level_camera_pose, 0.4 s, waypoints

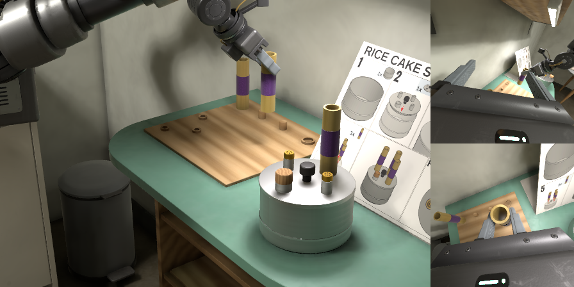R 110 528 1458, 61 74 30, 44 0 -90, 31. L -71 373 1721, 92 7 -38, -38 3 -92, 110. Camera 734, 0 44 90, 100 1 0
R527632614561574530544500410031 L482593680592507462462503408110

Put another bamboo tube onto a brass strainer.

R528622577564574520530500404000
